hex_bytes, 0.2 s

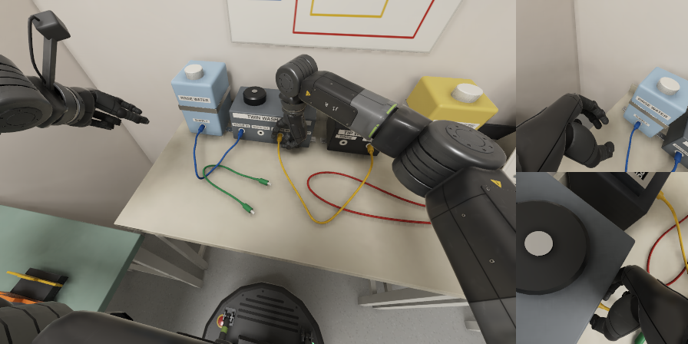R 60 431 453, -55 82 18, 80 58 -17, 30, tips 15 25 124, 24 69 125, 6 70 125, -10 41 63, -22 40 57. L -285 272 369, 50 77 40, 73 -13 -67, 29, tips 15 -25 124, 23 -69 125, 6 -69 125, -10 -40 66, -22 -39 59. Base. Head 12 46. Camera 483, -2 80 60, 100 2 0

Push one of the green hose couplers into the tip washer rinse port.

7F98007EC800800800B1C8008008008008008007F97E97FC80080080C8097FB80C800800800800800800B2E800800800800800800800800800800800800800800800800800800800800
